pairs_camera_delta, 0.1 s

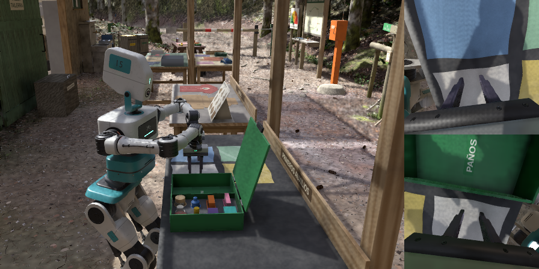R -37 212 1993, -2 91 40, -100 2 -8, 45. L -52 144 2188, 0 98 21, 100 -2 8, 47. Base. Camera 903, 1 -94 -33

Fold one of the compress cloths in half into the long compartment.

R: position x=+0 y=+13 z=+5 rotation rx=+0.0 ry=+0.1 rz=-0.1 | L: position x=+0 y=+12 z=+5 rotation rx=-0.1 ry=+0.0 rz=-0.2 | base forward=+0 left=+0 turn_left=+0.0
